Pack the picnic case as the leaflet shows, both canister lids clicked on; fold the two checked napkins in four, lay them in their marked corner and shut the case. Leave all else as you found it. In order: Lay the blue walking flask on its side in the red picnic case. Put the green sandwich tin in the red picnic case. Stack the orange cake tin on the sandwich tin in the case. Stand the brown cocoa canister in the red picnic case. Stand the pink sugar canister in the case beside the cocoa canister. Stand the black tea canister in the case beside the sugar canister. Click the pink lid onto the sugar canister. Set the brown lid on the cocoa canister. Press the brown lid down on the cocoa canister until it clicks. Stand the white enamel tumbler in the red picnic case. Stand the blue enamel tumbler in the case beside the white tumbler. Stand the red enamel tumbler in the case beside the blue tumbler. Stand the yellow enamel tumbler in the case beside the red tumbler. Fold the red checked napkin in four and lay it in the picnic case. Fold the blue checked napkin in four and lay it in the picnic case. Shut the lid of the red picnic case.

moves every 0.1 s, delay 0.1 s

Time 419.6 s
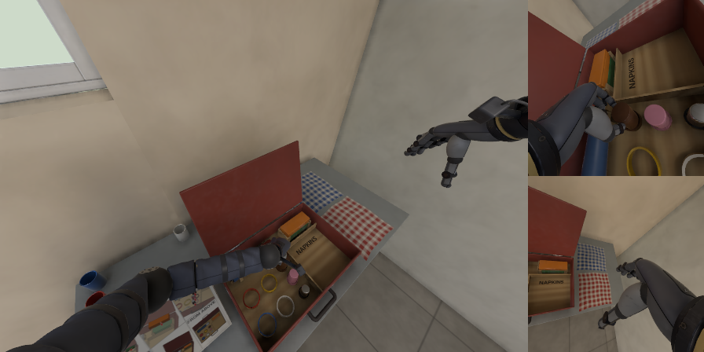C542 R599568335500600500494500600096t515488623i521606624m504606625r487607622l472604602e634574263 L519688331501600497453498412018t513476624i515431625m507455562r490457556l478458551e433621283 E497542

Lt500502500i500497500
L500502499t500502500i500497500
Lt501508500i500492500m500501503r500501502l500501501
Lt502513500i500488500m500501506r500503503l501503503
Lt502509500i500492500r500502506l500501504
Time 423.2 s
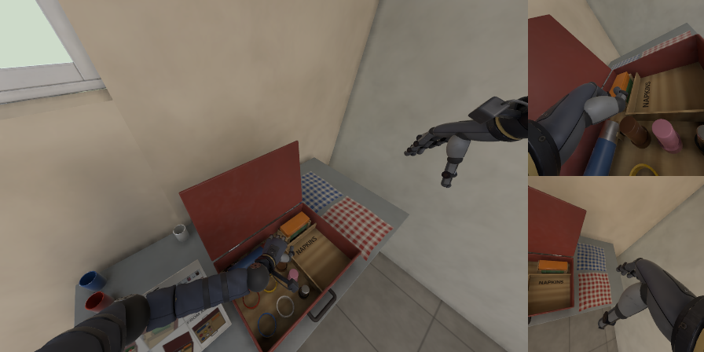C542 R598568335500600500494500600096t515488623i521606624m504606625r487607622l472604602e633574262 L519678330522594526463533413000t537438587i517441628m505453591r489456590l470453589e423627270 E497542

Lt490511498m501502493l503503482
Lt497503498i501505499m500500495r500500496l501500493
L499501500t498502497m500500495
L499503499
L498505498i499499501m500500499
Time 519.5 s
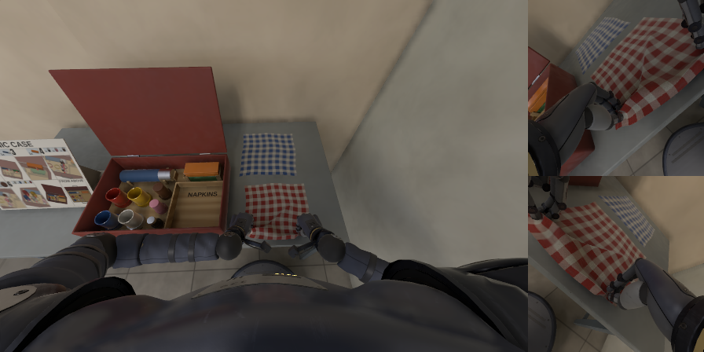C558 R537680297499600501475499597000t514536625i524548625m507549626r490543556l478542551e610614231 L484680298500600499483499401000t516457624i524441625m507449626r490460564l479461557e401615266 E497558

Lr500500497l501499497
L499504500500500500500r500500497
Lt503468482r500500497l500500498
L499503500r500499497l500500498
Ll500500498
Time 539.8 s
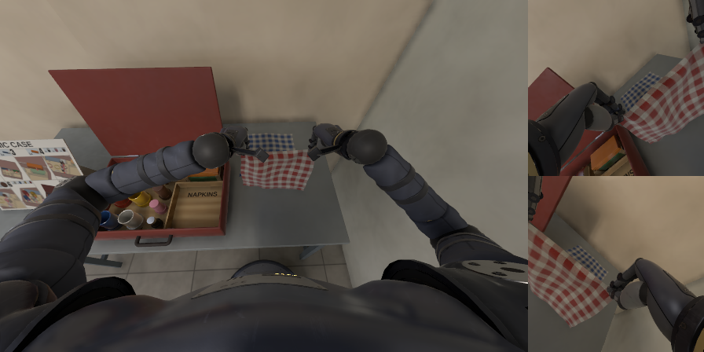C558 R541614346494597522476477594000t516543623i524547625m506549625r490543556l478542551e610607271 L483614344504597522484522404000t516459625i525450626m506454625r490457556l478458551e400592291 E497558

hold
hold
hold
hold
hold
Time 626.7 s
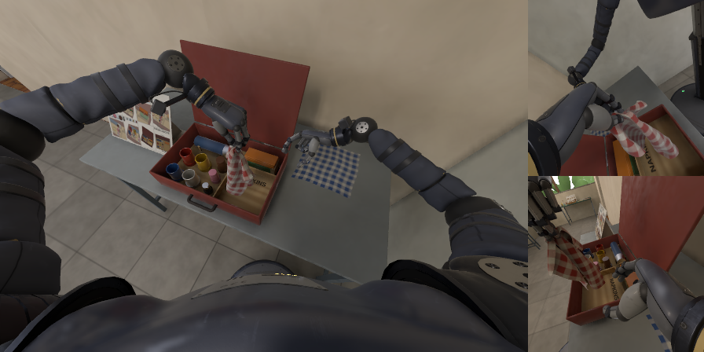C558 R525623345439567457442500581060t515509624i524584625m506585625r490541566l479539559e614594281 L481598334516598493409518538000t515460625i524447626m504451626r490457556l478458551e393554299 E497558

hold
hold
hold
hold
hold
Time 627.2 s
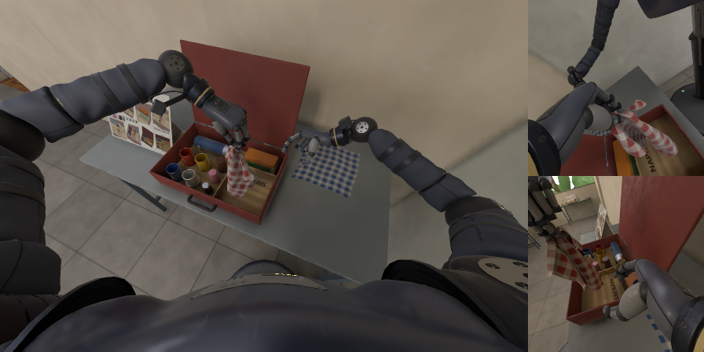C558 R525623345439567457442500581060t515509624i524584625m506585625r490541566l479539559e614594281 L481598334516598493409518538000t515460625i524447626m504451626r490457556l478458551e393554299 E497558

hold
hold
hold
hold
hold
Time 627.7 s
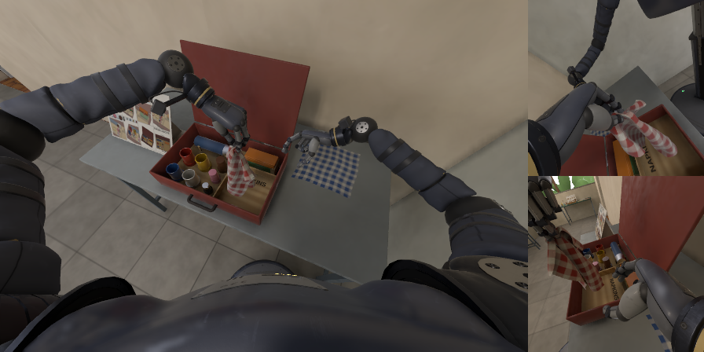C558 R525623345439567457442500581060t515509624i524584625m506585625r490541566l479539559e614594281 L481598334516598493409518538000t515460625i524447626m504451626r490457556l478458551e393554299 E497558

hold
hold
hold
hold
hold
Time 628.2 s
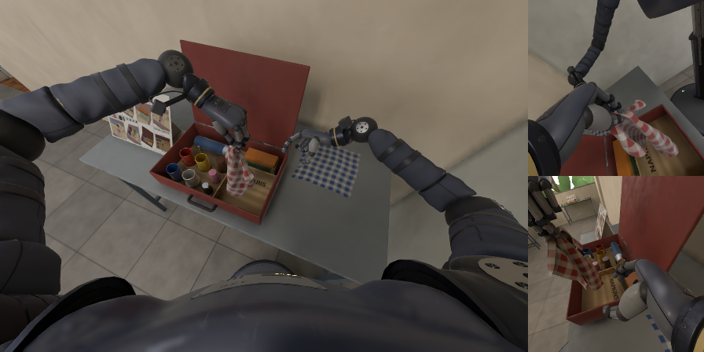C558 R525623345439567457442500581060t515509624i524584625m506585625r490541566l479539559e614594281 L481598334516598493409518538000t515460625i524447626m504451626r490457556l478458551e393554299 E497558

hold
hold
hold
hold
hold
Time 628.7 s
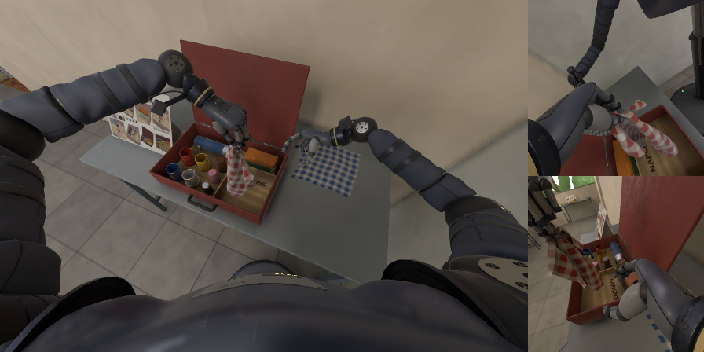C558 R525623345439567457442500581060t515509624i524584625m506585625r490541566l479539559e614594281 L481598334516598493409518538000t515460625i524447626m504451626r490457556l478458551e393554299 E497558

hold
hold
hold
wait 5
R496499502499499501500t500506500i500495500m500495500
R491498504498498502500t500513500i500488500m500488500
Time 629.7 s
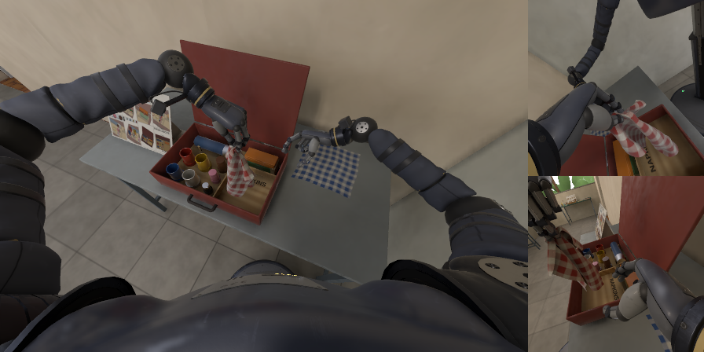C558 R525623345439567456442500581060t515510624i524584625m506584625r490541566l479539559e614595282 L481598334516598493409518538000t515460625i524447626m504451626r490457556l478458551e393554299 E497558

R489497505498498502500t500513500i500488500m500488500
R489498505498498502500t500511500i500488500m500488500 L499500500
R488497506498498503500t500501500i500498500m500498500
R486496508497497504500t501512498i499493499m500493498r500500498l500500499
R483495509497496504500t500503500i500497500m500497500r500500501l500499500
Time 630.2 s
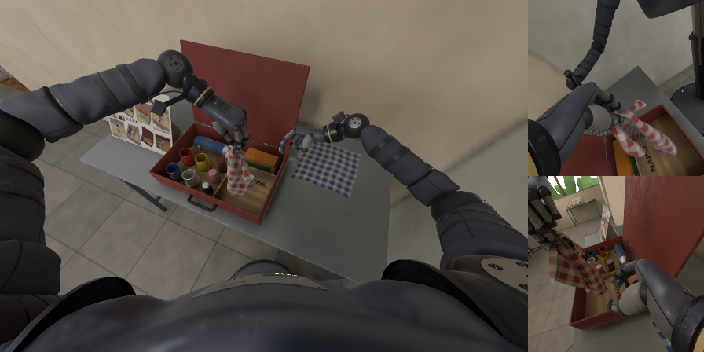C558 R519621348438562451438501579032t515523624i524570625m506570625r490541566l479539559e607597287 L481597334516598493409518538000t515460625i524447626m504451626r490457556l478458551e393554299 E497558

R482496509497496504500t500502500i500497500r500500501l500500501
R482496509497496504500t501508498i499495499m500495499r500500499l500500499
R481496509496496504500t500499500i499500500m500499500r499500500l500501500
R481495508496497504500i500501500m500501500r500500501
R481495507497497505500r500500501l500500501
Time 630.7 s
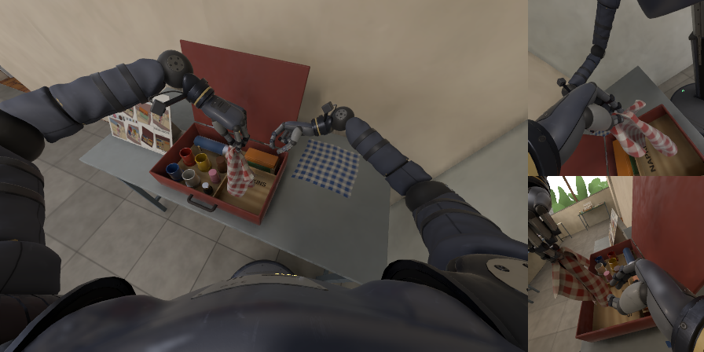C558 R509619352438553442432501574019t516531623i523565625m506564625r490540565l479539559e596599296 L481598334516598493409518538000t515460625i524447626m504451626r490457556l478458551e393554299 E497558

R481496507497496504500
R481496507497496504500
R480496505497497504500
R480496502497498503500
R480496501497497503500
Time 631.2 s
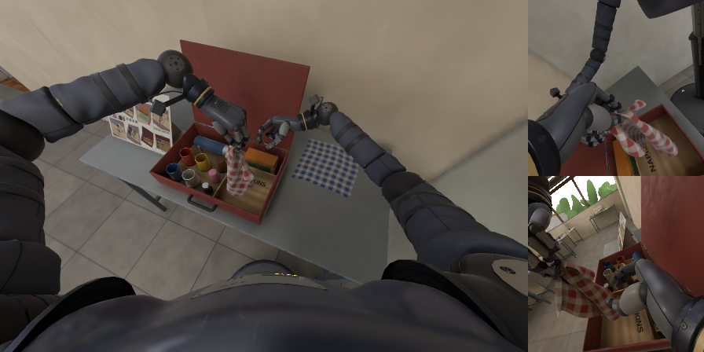C558 R498616355438545435428500569024t515527624i523566625m506567625r490540566l478539560e585600301 L481598334516598493409518538000t515460625i524447626m504451626r490457556l478458551e393554299 E497558

R480496500497497503500
R480498497497498502500
R482499494498499501500e493501503
R483500491499499501500e496502501
R484500489499499501500
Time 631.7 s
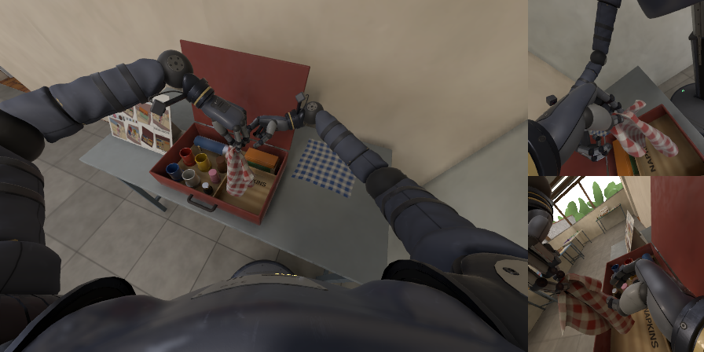C558 R488614353439539431425500566024t515527624i523566625m506567625r490540566l478539560e578600304 L481597334516598493409518538000t515460625i524447626m504451626r490457556l478458551e393554299 E497558

R485501488
R487501489500500501500
R490501491
R493501493
R494501493
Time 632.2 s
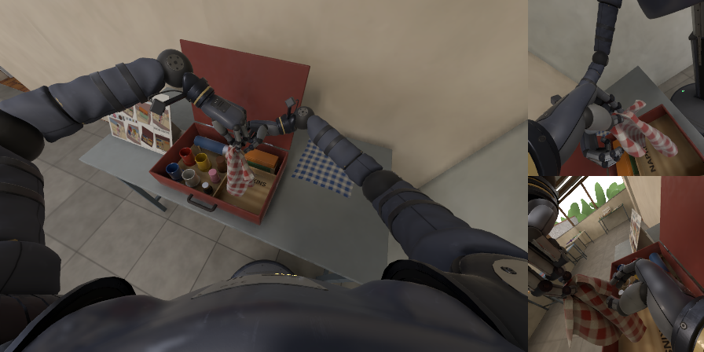C558 R481615348439538430425500566024t515527624i523566625m506567625r490540566l478539560e577603303 L481597334516598493409518538000t515460625i524447626m504451626r490457556l478458551e393554299 E497558

R494501493
hold
Rt500502500m500499500
Rt501507499i500497500m500497499r500500498l501500498
Rt501511497i500495499m500495498r500500497
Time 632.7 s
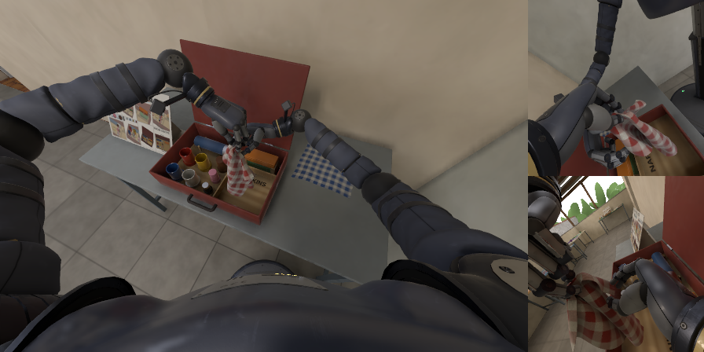C558 R479615346439538430425500566023t515528624i523566625m506566625r490540566l478539560e576603302 L481597334516598493409518538000t515460625i524447626m504451626r490457556l478458551e393554299 E497558

Rt501509498r500500497l501500497
Rt500503500i500498500m500498500r500500497
Rt499497501i500501500m500500501r500500497l500500498
Rr500500497l500500498
Rt499497501r500501498l500501498
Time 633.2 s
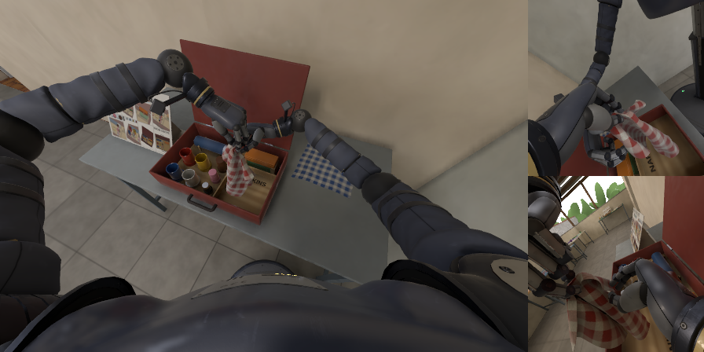C558 R479615346439538430425500566012t516535623i523562624m506562624r490540561l479539556e576603302 L481597334516598493409518538000t515460625i524447626m504451626r490457556l478458551e393554299 E497558

Rt500498501i500500501l500501499
Rt500498501i500500501r500501501l500500501
hold
Rm500500501r500500502l500500502
hold
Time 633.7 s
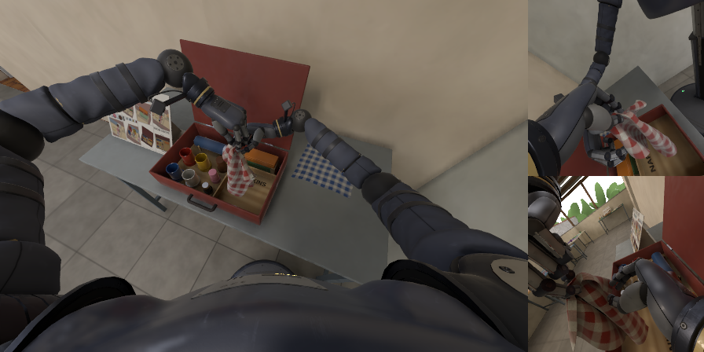C558 R479615346439538430425500566015t515532624i523563625m506562624r490541561l479540556e576603302 L481597334516598493409518538000t515460625i524447626m504451626r490457556l478458551e393554299 E497558

Rr500499502l500500502
hold
hold
Rr500500501
hold
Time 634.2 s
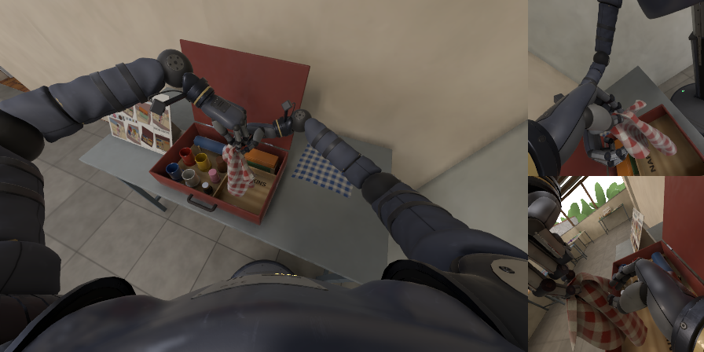C558 R479615346439538430425500566016t515532624i523563625m506562625r490540563l478540558e576603302 L481597334516598493409518538000t515460625i524447626m504451626r490457556l478458551e393554299 E497558

hold
hold
hold
Rl501499501
hold
